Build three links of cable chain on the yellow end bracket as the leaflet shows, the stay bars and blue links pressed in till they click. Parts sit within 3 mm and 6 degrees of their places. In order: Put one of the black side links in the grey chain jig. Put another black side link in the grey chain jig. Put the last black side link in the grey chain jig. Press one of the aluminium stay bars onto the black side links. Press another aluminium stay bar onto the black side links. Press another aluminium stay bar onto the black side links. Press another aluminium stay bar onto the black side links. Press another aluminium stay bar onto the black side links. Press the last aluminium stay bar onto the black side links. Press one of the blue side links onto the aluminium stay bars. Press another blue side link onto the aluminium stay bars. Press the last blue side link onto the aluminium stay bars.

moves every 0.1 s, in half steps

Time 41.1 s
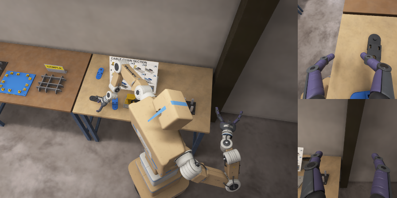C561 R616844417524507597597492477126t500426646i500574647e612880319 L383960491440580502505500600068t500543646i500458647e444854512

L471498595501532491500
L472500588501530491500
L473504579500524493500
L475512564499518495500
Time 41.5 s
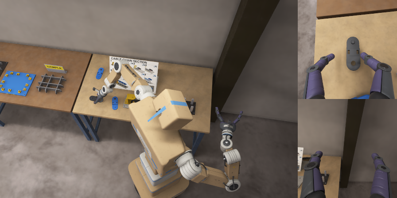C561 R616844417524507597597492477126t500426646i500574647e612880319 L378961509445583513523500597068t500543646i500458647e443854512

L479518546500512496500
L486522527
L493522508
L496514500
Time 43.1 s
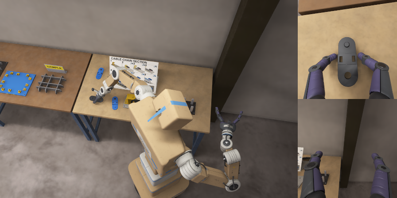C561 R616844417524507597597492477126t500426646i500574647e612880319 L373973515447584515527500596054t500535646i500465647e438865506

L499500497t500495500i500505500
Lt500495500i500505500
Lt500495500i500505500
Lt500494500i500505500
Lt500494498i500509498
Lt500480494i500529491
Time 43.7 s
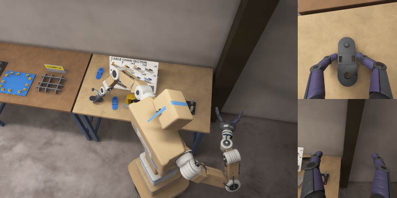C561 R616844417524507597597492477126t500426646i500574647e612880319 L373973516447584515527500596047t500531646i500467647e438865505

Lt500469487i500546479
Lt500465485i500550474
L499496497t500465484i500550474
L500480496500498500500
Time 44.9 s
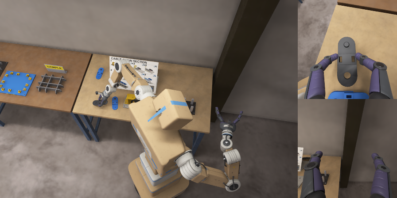C561 R616844417524507597597492477126t500426646i500574647e612880319 L386964500446584493487500599043t500528645i500469646e445853513

L537500459500464500500
L536500463500462500500
L536500463500462500500
L537498466498462499500
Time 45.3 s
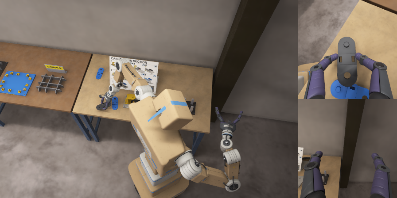C561 R616844417524507597597492477126t500426646i500574647e612880319 L394964492449584479461499592043t500528645i500469646e446852514

L539498470498462499500
L539500474500462500500
L538498476500464500500
L539498479500464500500
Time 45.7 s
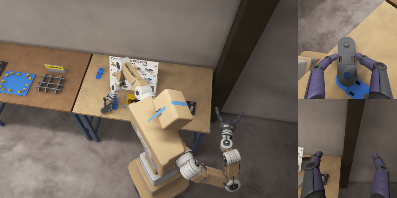C561 R616844417524507597597492477126t500426646i500574647e612880319 L403965487457584466437499577043t500528645i500469646e447852515

L539498479500464500500
L540498480498462499500
L539498482498462499500
L540498484500462500500
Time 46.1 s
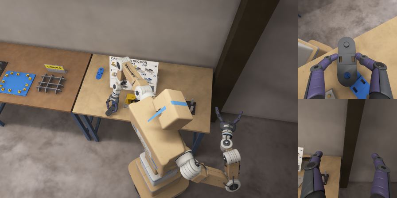C561 R616844417524507597597492477126t500426646i500574647e612880318 L412965483468583455418499557043t500528645i500469646e448851515

L540498484500464500500
L540498484500464500500
L539498486500464500500
L541496487501462498500
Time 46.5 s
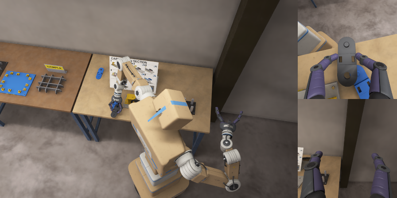C561 R616844417524507597597492477126t500426646i500574647e612880318 L420965480479583448406499535043t500528645i500469646e448850515

L541496487501462498500
L539496486498464499500
L541498487498464499500
L539498489501462498500
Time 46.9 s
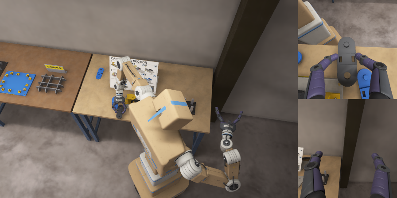C561 R616844417524507597597492477126t500426646i500574647e612880318 L429965478495583445400499509043t500528645i500469646e448850515

L541496490501462498500
L541496490501464498500
L543496491500464500500
L543496491500462500500
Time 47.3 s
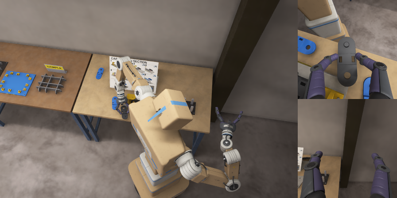C561 R616844417524507597597492477126t500426646i500574647e612880318 L440964476512583446403499477043t500528645i500469646e448849515

L545498492501462498500
L545498492501464498500
L546496493501464498500
L548494494501462498500
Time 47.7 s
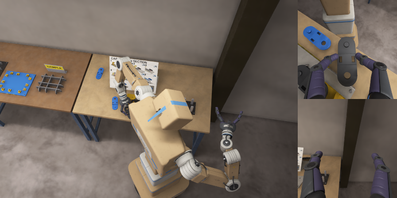C561 R616844417524507597597492477126t500426646i500574647e612880319 L451964475527583451413500452043t500528645i500469646e447850515

L549494497503462499500
L552496499503462499500
L551496501500464500500
L553494504500462500500
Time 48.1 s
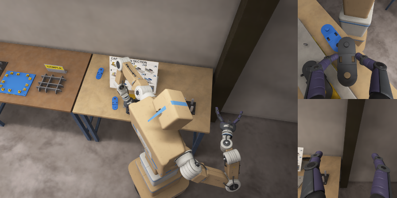C561 R616844417524507597597492477126t500426646i500574647e612880319 L462964476538584461429499429043t500528645i500469646e447850515

L555492510501462498500
L555492517501464498500
L554492523501464498500
L551490536503464499500
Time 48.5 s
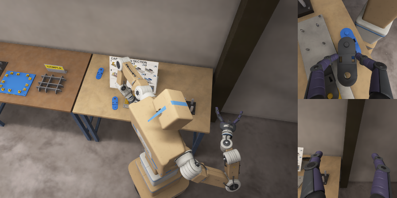C561 R616844417524507597597492477126t500426646i500574647e612880319 L475963481548584473452500412043t500528645i500469646e447850515

L547488545503464499500
L546490556500464500500
L544492562500466500500
L539498556501470498500
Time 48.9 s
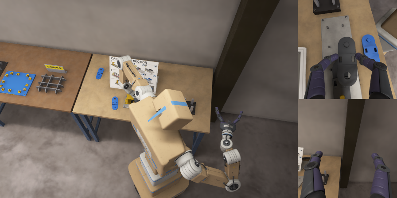C561 R616844417524507597597492477126t500426646i500574647e612880319 L485961494553584487476500403043t500528645i500469646e449848516

L530504544501478498500
L518514528502488501500
L506522509502496501500
L501516498
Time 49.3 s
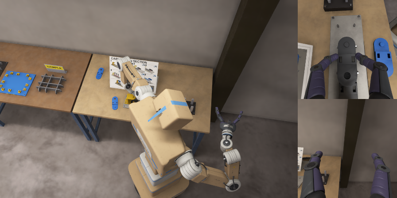C561 R616844417524507597597492477126t500426646i500574647e612880319 L488965499554584491484500401043t500528645i500469646e448851515

L498504499
L498498499
L499498497
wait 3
Lt500466486i500550473
hold
L497496498
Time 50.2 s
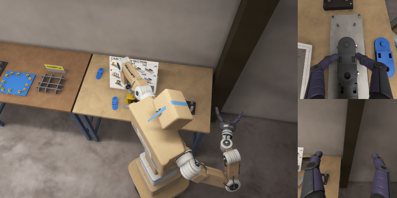C561 R616844417524507597597492477126t500426646i500574647e612880319 L488966499554584491483500401043t500528645i500469646e448852515

hold
hold
hold
L499506497501498505500
L500514496502498508500
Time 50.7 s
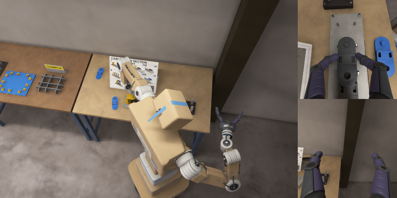C561 R616844417524507597597492477126t500426646i500574647e612880319 L488967499553585492484500401043t500528645i500469646e448852515

L500512496
L499508497
L500504500
L503502499
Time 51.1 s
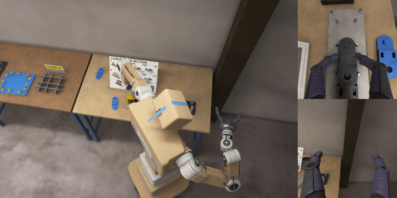C561 R616844417524507597597492477126t500426646i500574647e612880319 L488969499551586492484500401043t500528645i500469646e447854515

L502500497
L501500494
L498500496
L496500500
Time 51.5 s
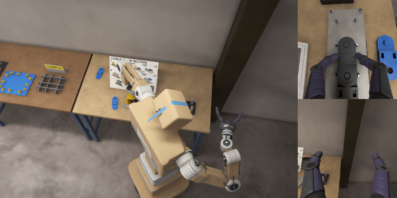C561 R616844417524507597597492477126t500426646i500574647e612880319 L488970499551586492484501401043t500528645i500469646e447855514

L498502499
L499502497
hold
hold
L499500497t500474491i500540483
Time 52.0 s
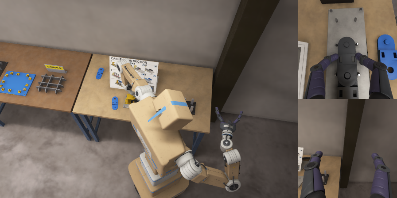C561 R616844417524507597597492477126t500426646i500574647e612880319 L488970499551586492484501401043t500528645i500469646e447855514

L499496497t500491498i500515497
Lt500501500i500499500
Lt500503500i500497500
L499496497t500504500i500495500
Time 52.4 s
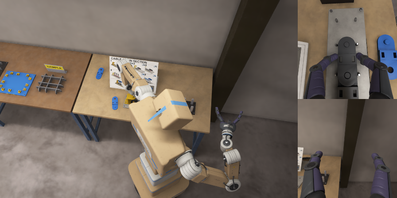C561 R616844417524507597597492477126t500426646i500574647e612880319 L488970499551586492484501401048t500531646i500467646e447855514

Lt500512500i500489500
hold
Li500494500
Lt500502500i500499500
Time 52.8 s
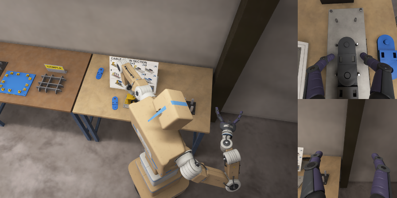C561 R616844417524507597597492477126t500426646i500574647e612880319 L488970499551586492484501401069t500542646i500457647e447854514

L497494498501502498500t500504500i500497500
L495482497501510498500
L491470495501520498500
L491468495501528498500
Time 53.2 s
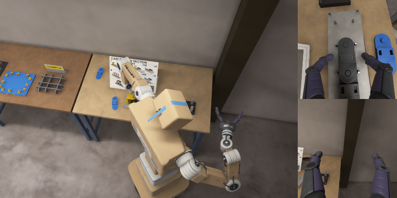C561 R616844417524507597597492477126t500426646i500574647e612880319 L487967499551585489477501403074t500546646i500455647e448851515

L491470495500534500500
L496474495498536499500
L498480496498536499500
L502484497498536499500
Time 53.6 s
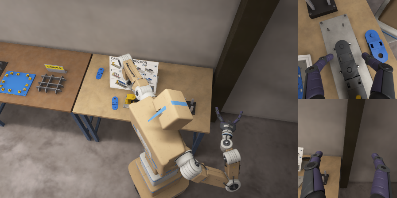C561 R616844417524507597597492477126t500426646i500574647e612880319 L486962498547585476453501412075t500546646i500455647e451845517

L504486498498536496500
L507488497496536495500
L509492496496534495500
L512494496497536493500
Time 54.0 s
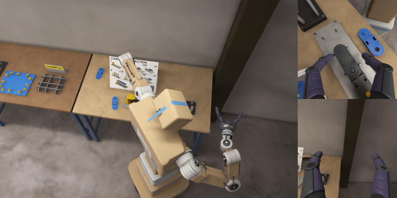C561 R616844417524507597597492477126t500426646i500574647e612880319 L487960497542583463432501427075t500546646i500455646e452844518

L510494495496536495500
L505492491498534499500
L502490489502534501500
L499488486502534504500
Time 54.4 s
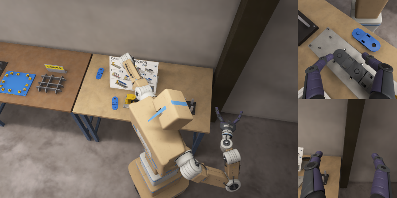C561 R616844417524507597597492477126t500426646i500574647e612880318 L489959496532582452415503447075t500546646i500455646e452845518

L496486484503536507500
L491484483508534507500
L490484482509534508500
L489484479509534508500
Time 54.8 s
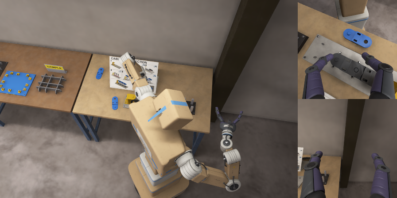C561 R616844417524507597597492477126t500426646i500574647e612880318 L487956493515585450404500471075t500546646i500455646e453845518

L489484479510534506500
L489484479513532506500
L490486482511530505500
L493490489505518503500
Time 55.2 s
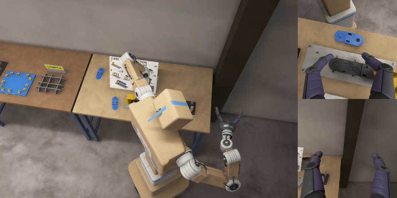C561 R616844417524507597597492477126t500426646i500574647e612880318 L485954490502589455400498492075t500546646i500455646e454844518

hold
L498498496
hold
B500501499
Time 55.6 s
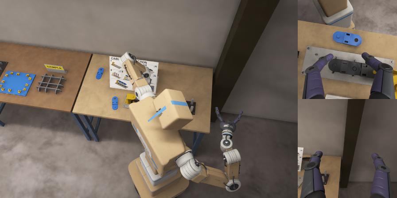C561 R616844417524507597597492477126t500426646i500574647e612880319 L484954489499590456400497497075t500546646i500455646e454845518

B500503490
B500507476
B500511460
B500515447
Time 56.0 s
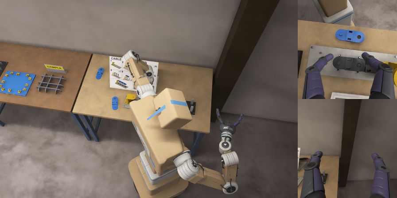C561 R616844412530507595595492470126t500426646i500574647e606880314 L490954493496590456400497504075t500546646i500455646e461845525

B500518438
B500519433
B500519432
B500518434
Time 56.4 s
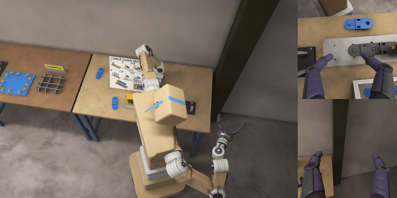C561 R615844399548507587587492452126t500426646i500574647e586880305 L507954503487590458403497523075t500546646i500455646e486845539

B500516442
L499496497501500498500 B500513453
B500509468
B500505485
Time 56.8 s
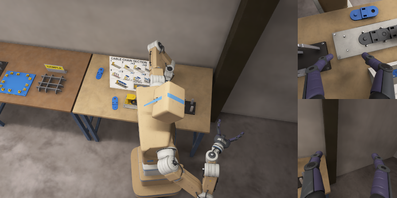C561 R614844389560507580580492440126t500426646i500574647e571880300 L521954507482590460407498537075t500546646i500455646e505844546

hold
hold
L503502514503510499500 B500500500
L510508530507520497500
